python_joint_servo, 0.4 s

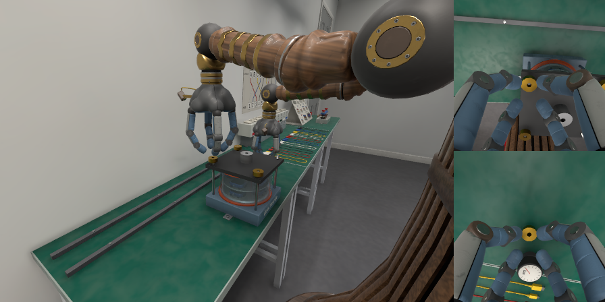R joints -10 -4 18 87 2 -82 22, 491 -305 857, 0 0 -100, 87 -50 0, 39, tips 0 -29 179, 29 0 179, 0 29 179, -29 0 179. L joints -13 0 -8 103 0 -103 160, 509 79 1006, 0 0 -100, 76 -65 0, 39, tips 0 29 179, 29 -1 179, 0 -29 179, -29 0 179. Torso joints 707. Camera 155 545 1205, 51 -79 -34, -84 -55 1
right.servo_j([-0.177, -0.075, 0.306, 1.512, 0.026, -1.440, 0.390])
right.gripper.move(0.039)
right.move_thumb(0.000, -0.029, 0.179)
right.move_index(0.029, 0.000, 0.179)
right.move_middle(0.000, 0.029, 0.179)
right.move_ring(-0.029, 0.000, 0.179)
left.servo_j([-0.227, 0.008, -0.133, 1.790, 0.005, -1.798, 2.789])
left.gripper.move(0.039)
left.move_thumb(0.000, 0.029, 0.179)
left.move_index(0.029, -0.001, 0.179)
left.move_middle(0.000, -0.029, 0.179)
left.move_ring(-0.029, 0.000, 0.179)
torso.move(0.707)

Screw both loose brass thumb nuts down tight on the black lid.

right.servo_j([-0.174, -0.053, 0.305, 1.411, 0.014, -1.359, 0.388])
right.gripper.move(0.038)
right.move_thumb(0.000, -0.028, 0.179)
left.move_index(0.029, 0.000, 0.179)
left.move_middle(-0.001, -0.029, 0.179)
left.move_ring(-0.030, 0.000, 0.179)
